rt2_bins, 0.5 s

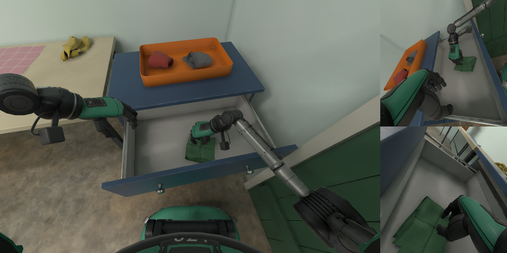R 457 -40 636, -1 -1 -100, 16 99 -1, 7, tips 15 31 124, 16 63 125, 6 43 74, -10 40 66, -21 39 59. L 393 207 850, -1 1 -100, -61 79 1, 46, tips 15 -16 124, 21 -77 125, 4 -77 126, -13 -78 122, -28 -80 109. Base. Head 0 45. Camera 164 0 1216, 55 0 -83, 0 -100 0

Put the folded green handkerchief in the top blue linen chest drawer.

0 128 126 118 128 127 125 252 128 129 129 128 127 129 127 128 129 127 129 129 128 129 129 128 128 128 128 128 128 134 128 128 128 128 128 128 128 128 128 128 128 128 128 128 128 128 128 128 128 128
